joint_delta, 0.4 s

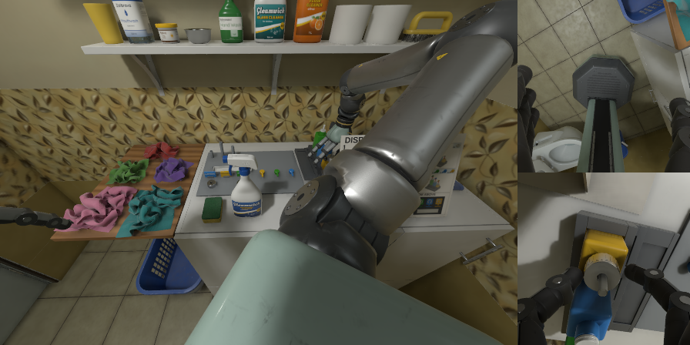R joints 33 133 -75 93 -55 34 16, 113 -748 957, 1 1 -100, 65 76 2, 40, tips 0 -30 145, 23 100 131, 0 28 146, -23 101 131. L joints 143 10 -117 96 -69 50 -98, 485 29 1132, 0 0 -100, 0 -100 0, 126, tips 0 76 145, 23 -74 147, 0 -74 147, -23 -74 147. Torso joints 675. Base. Head -61 42. Camera 94 -76 1407, 36 -64 -68, -87 -49 0

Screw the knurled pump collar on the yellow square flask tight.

R409521486515611537101499t500500500i500502498m500500500r500502498 L500500500500500500500500 B500500500
